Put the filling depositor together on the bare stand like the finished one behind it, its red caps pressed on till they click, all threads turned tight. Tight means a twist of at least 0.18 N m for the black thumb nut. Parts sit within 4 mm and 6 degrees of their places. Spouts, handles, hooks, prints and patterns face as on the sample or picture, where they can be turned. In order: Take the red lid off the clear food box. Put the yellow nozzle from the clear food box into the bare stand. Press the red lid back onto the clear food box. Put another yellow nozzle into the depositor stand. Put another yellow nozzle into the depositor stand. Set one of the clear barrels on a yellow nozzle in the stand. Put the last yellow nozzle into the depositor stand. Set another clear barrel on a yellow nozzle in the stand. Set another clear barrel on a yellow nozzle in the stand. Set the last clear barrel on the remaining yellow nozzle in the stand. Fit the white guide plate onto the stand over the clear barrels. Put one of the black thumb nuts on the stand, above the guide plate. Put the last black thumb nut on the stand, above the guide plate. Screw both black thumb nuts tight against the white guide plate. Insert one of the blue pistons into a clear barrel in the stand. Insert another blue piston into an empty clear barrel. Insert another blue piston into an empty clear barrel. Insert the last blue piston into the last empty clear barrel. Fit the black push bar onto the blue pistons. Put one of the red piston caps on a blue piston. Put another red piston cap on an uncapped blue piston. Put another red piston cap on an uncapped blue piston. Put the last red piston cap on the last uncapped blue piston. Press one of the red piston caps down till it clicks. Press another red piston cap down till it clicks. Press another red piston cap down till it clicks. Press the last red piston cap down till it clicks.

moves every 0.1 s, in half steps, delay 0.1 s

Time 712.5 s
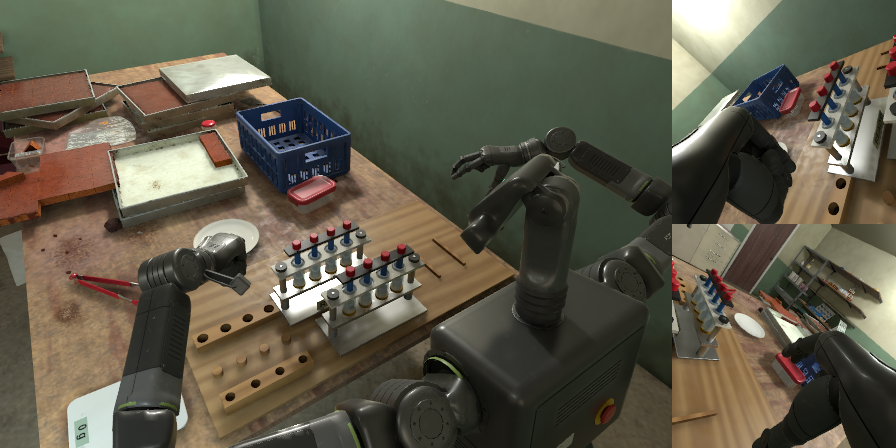C538 R592655489454588507413453513096t515489623i524603625m507605626r490540566l479539560e688640431 L454654405510594533474535410000t521456580i517452625m506456575r490459566l478461559e451633293

hold
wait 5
Lt499500505i499494502m500500502
Lt498505525i499477505m499498517r500502509l500501503
Lt496527541i500463503m498479539r499497531l501503520
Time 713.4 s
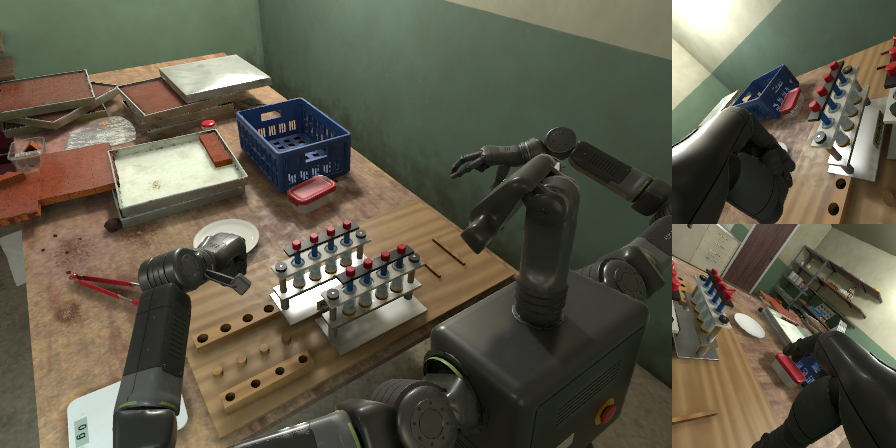C538 R592655489454588507413453513096t516488623i524605624m507606625r490540566l479539560e688640431 L454654405510594533474535410000t520456589i516443627m506457580r490460569l478461560e451633293

Lt495551536i502457499m498456544r497466552l498482544
Lt496547518i504464496m499447531r496441544l493447542
Lt498531501i502476495m500460512r498441521l494437521
Lt499512497i503489497m500478501r501470503l497454498
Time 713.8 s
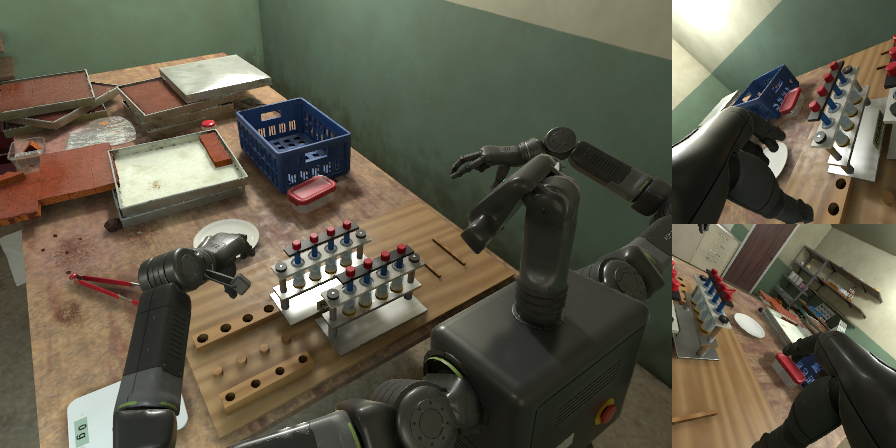C538 R592655489454588507413453513096t516488623i524605624m507606625r490540566l479539560e688640431 L454654405510594533474535410084t515504625i519401626m504409626r486417623l474428609e451633293

Lm500490499r501485498l500483494
Ll500493496
Lt500501500
Li500498499
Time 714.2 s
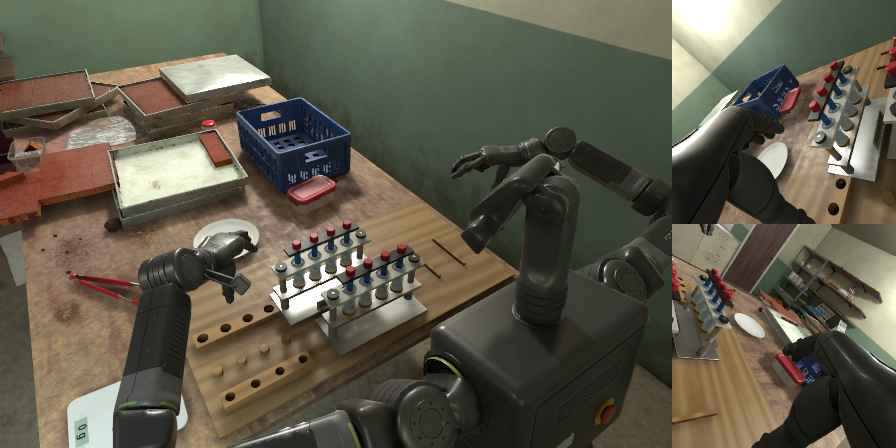C538 R592655489454588507413453513096t516488623i524605624m507606625r490540566l479539560e688640431 L454654405510594533474535410096t515512623i521396625m504394625r487394622l473399604e451633293

hold
hold
hold
hold
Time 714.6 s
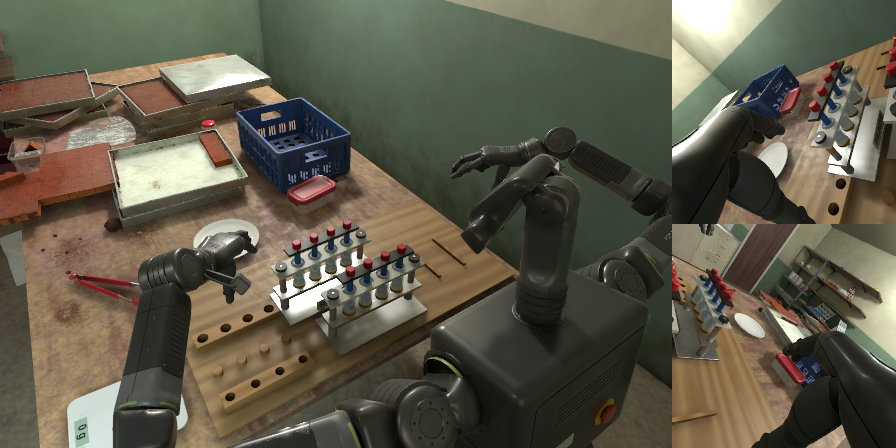C538 R592655489454588507413453513096t516488623i524605624m507606625r490540566l479539560e688640431 L454654405510594533474535410096t515512623i521399626m504394625r487393622l472398603e451633293

hold
hold
hold
hold
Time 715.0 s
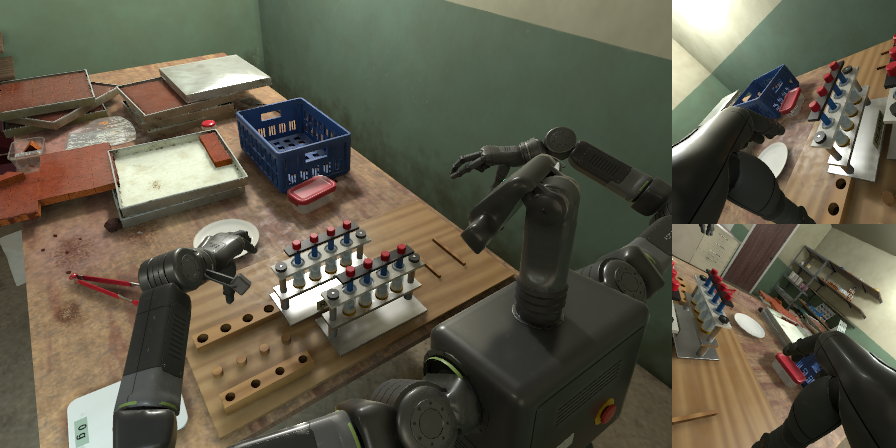C538 R592655489454588507413453513096t516488623i524605624m507606625r490540566l479539560e688640431 L454654405510594533474535410096t515512623i521399626m504394625r487393622l472398603e451633293

done
